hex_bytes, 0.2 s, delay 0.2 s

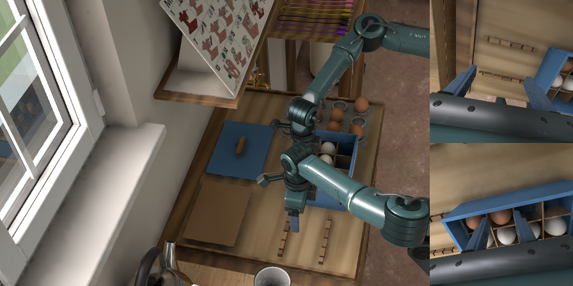R 100 1349 1177, 0 100 0, 29 0 96, 43. L 68 1289 965, 0 100 0, 28 0 96, 86. Base. Camera 1428, -8 72 69, 99 11 0

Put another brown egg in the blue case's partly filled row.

81C9F47D17ED8097FE84E800800800800800800373800800800
